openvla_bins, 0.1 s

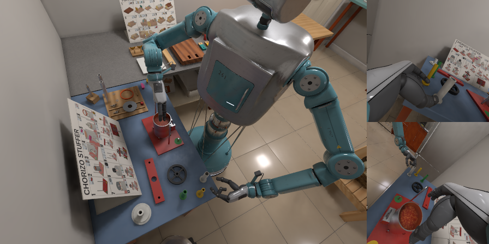R -103 -62 788, -10 56 82, 21 82 -53, 96, tips 15 -12 123, 22 106 124, 4 106 126. L 148 285 784, -79 -31 53, 58 -64 50, 24, tips 15 -20 124, 15 -74 125, 6 -43 74. Base. Camera 840, 10 -55 -83

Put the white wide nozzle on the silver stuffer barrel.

113 117 125 127 136 139 255 128 128 128 128 128 128 128 128 128 128 128 128 128 128 128 64 128 128 128 128 128 128 128 128 128 128 128 128
